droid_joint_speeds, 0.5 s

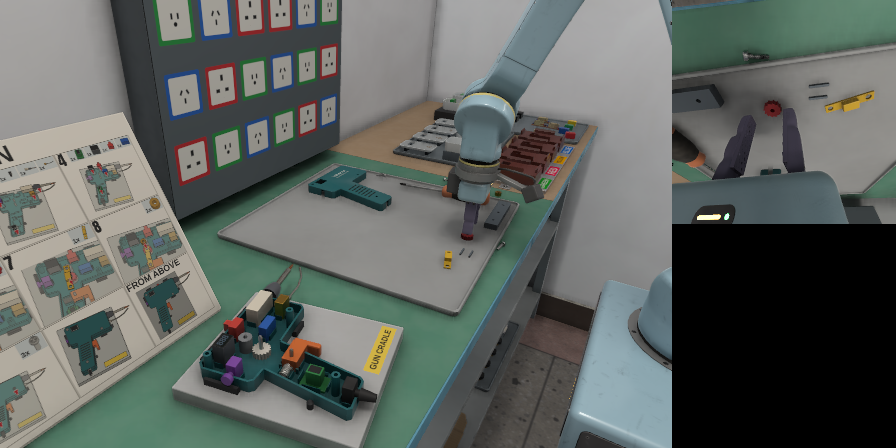R joints 28 25 21 136 -29 26 -2, 401 -60 37, 0 1 -100, -14 99 1, 33. Torso joints 410. Base. Camera 200 674 414, 48 -75 -46, -84 -55 1

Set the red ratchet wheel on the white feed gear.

[-0.03, 0.04, -0.04, 0.00, -0.02, -0.05, 0.04, 0.54, 0.000, 0.000, 0.000, 0.000]
